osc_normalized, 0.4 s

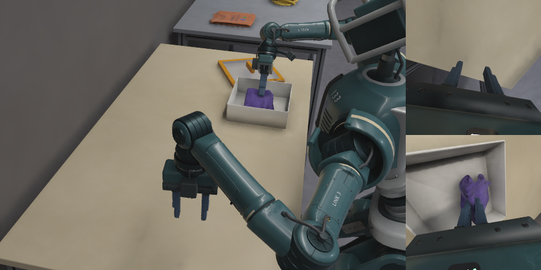R 406 -257 67, -13 53 -84, -18 82 55, 9. L 322 448 131, 0 0 -100, -94 -33 0, 46. Base. Camera -9 1118 818, 35 -76 -55, -90 -43 3

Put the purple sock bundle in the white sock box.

[0.030, -0.147, -0.136, -0.369, -0.083, -0.004, 0.92, 0.000, 0.000, 0.000, 0.000, 0.000, 0.000, 0.16, 0.000, 0.000, 0.000]
